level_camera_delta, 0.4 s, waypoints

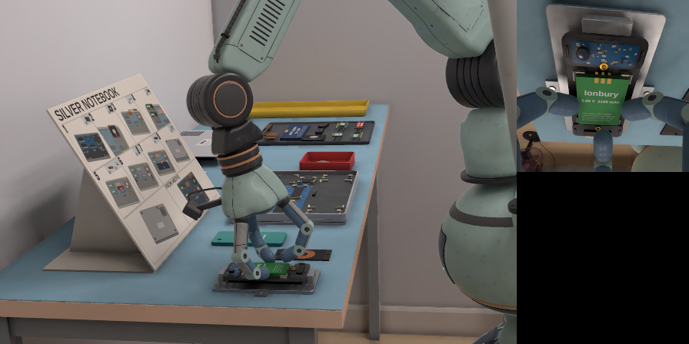R 5 411 1072, 27 96 -3, 58 -14 80, 34, tips 0 -33 134, 22 14 133, -14 8 129. Base. Camera 435, -1 24 97, 100 5 0

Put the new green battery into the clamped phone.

R500499500500500500506t500496504i503502500m497502500
